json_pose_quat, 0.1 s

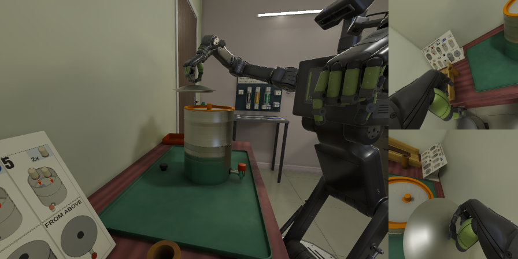R 531 -297 383, 1 0 -100, 94 34 1, 0, tips 17 37 107, 19 52 109, 7 45 63, -10 43 56, -22 42 51. L 444 295 316, 0 0 -100, -98 18 0, 40, tips 15 -9 124, 14 -85 126, 6 -43 74, -10 -40 66, -21 -39 60. Base. Camera 766 503 359, -28 -93 -23, -96 28 1
{"right": {"position": [0.531, -0.297, 0.383], "rotation": [0.006, 0.573, 0.819, 0.003], "gripper": 0.000, "thumb": [0.017, 0.037, 0.107], "index": [0.019, 0.052, 0.109], "middle": [0.007, 0.045, 0.063], "ring": [-0.010, 0.043, 0.056], "little": [-0.022, 0.042, 0.051]}, "left": {"position": [0.444, 0.295, 0.316], "rotation": [0.001, 0.641, -0.767, 0.000], "gripper": 0.040, "thumb": [0.015, -0.009, 0.124], "index": [0.014, -0.085, 0.126], "middle": [0.006, -0.043, 0.074], "ring": [-0.010, -0.040, 0.066], "little": [-0.021, -0.039, 0.060]}, "base": [0.000, 0.000, 0.000]}

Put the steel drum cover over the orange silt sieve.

{"right": {"position": [0.528, -0.253, 0.382], "rotation": [0.006, 0.555, 0.832, 0.002], "thumb": [0.019, 0.052, 0.098], "index": [0.022, 0.038, 0.099], "ring": [-0.010, 0.044, 0.056], "little": [-0.021, 0.042, 0.051]}, "left": {"thumb": [0.016, -0.009, 0.124], "little": [-0.021, -0.039, 0.059]}}
